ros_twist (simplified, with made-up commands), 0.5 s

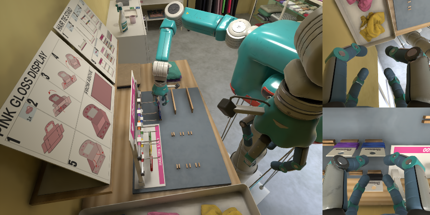R 365 -423 158, 4 -3 -100, 96 26 3, 35, tips 0 -24 123, 24 0 123, 0 24 123, -25 0 123. L 502 141 552, 0 0 -100, 0 -100 0, 42, tips 0 28 123, 28 0 123, 0 -28 123, -28 0 123. Base. Camera 750 185 861, -37 -58 -72, -82 57 -3

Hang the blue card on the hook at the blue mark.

right_twist: {linear: {x: 0.001, y: -0.012, z: -0.046}, angular: {x: 0.03, y: 0.05, z: 0.00}}
right_gripper: {position: 0.036}
right_thumb: {thumb_x: 0.000, thumb_y: 0.000, thumb_z: 0.000}
right_index: {index_x: 0.000, index_y: 0.000, index_z: 0.000}
right_middle: {middle_x: 0.000, middle_y: 0.000, middle_z: 0.000}
right_ring: {ring_x: 0.000, ring_y: 0.000, ring_z: 0.000}
left_twist: {linear: {x: 0.000, y: 0.000, z: 0.000}, angular: {x: 0.00, y: 0.00, z: 0.00}}
left_gripper: {position: 0.042}
left_thumb: {thumb_x: 0.000, thumb_y: 0.000, thumb_z: 0.000}
left_index: {index_x: 0.000, index_y: 0.000, index_z: 0.000}
left_middle: {middle_x: 0.000, middle_y: 0.000, middle_z: 0.000}
left_ring: {ring_x: 0.000, ring_y: 0.000, ring_z: 0.000}
cmd_vel: {linear: {x: 0.000, y: 0.000}, angular: {z: 0.000}}
